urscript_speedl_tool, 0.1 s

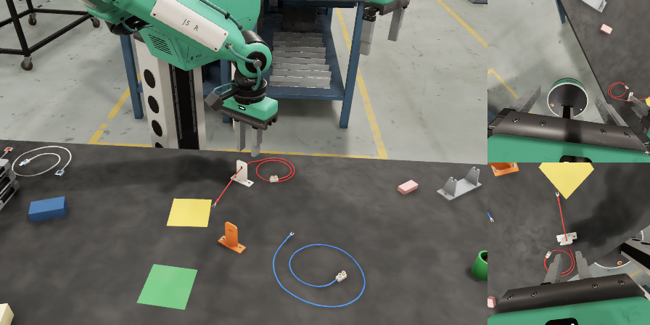R 7 495 733, -1 100 0, -81 -1 59, 28. L 301 324 896, 0 100 0, -71 0 -71, 110. Camera 572, 0 59 81, 100 1 0

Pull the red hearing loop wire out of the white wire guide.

speedl(in_tool([0.006, 0.006, 0.106, 0.02, -0.03, -0.04]), a=5) # right
rq_move(191) # right
speedl(in_tool([0.002, -0.001, -0.003, 0.00, 0.00, 0.00]), a=5) # left
rq_move(0) # left
